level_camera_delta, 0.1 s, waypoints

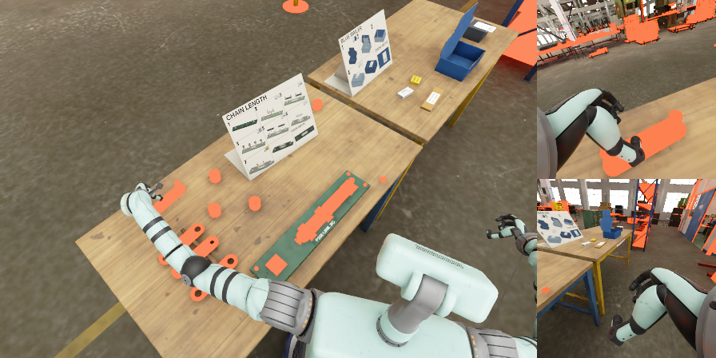R 702 864 445, -43 77 48, 74 0 67, 32, tips 13 8 92, 13 70 92, 5 36 62. L -430 972 641, 32 86 40, 79 -1 -62, 32, tips 13 -8 92, 13 -70 92, 5 -37 63. Base. Camera 1916, 0 81 59, 100 0 0

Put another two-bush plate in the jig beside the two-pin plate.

R499500500500499500501t500499500i500500500m500500499 L500504500500500500501t500500500i499499501m500500500 B500500500
